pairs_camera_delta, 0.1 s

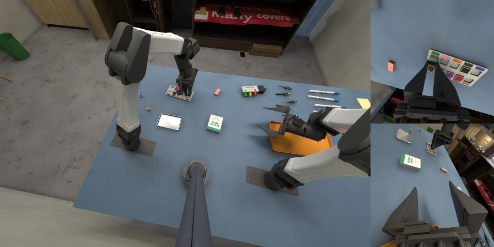R 315 -24 596, -76 -33 57, 26 -94 -21, 75. L 14 -150 745, 24 48 84, -92 -16 35, 18. Camera 1426, 0 -47 -88

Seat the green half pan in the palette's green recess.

R: position x=+0 y=+0 z=+0 | L: position x=-1 y=+3 z=+2 rotation rx=-0.2 ry=-0.1 rz=+0.1 grip=-2
